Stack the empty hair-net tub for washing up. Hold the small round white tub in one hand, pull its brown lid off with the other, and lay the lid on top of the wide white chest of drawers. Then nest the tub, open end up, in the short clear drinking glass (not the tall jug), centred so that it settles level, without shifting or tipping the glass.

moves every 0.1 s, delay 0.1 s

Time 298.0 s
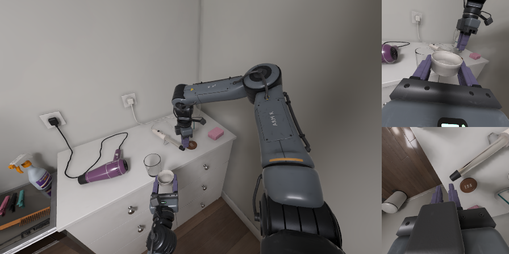C538 R490640390499600500468499595019e552544357 L474638344493500600600500507062e452619206 E426537

R484484451
R485484451
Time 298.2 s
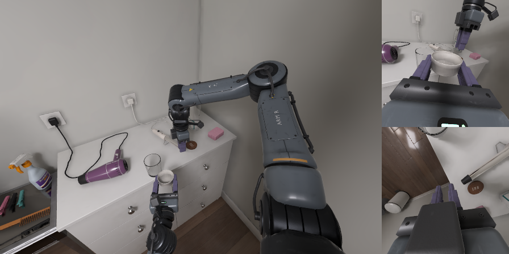C538 R486637379499600500468499595019e553542356 L474638344493500600600500507062e452619206 E426537

R484484450
R484484450
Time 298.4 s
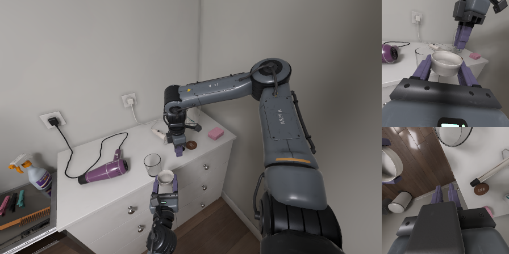C538 R483633368499600501468499595019e553540355 L474638344493500600600500507062e452619206 E426537

R484484450
R484485450
